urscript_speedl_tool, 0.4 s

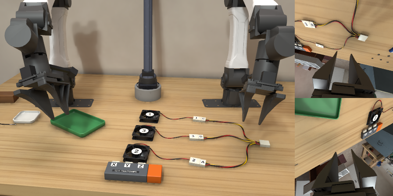R -228 335 659, 27 83 -49, 92 -37 -13, 42. L 274 356 662, -20 88 -43, 97 12 -22, 38. Camera 1240, 0 41 91, 100 0 0

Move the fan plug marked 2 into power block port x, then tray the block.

speedl(in_tool([0.018, 0.177, 0.093, -0.51, 0.08, -1.03]), a=5) # right
rq_move(111) # right
speedl(in_tool([-0.059, -0.054, 0.059, 0.57, 0.28, 1.15]), a=5) # left
rq_move(126) # left
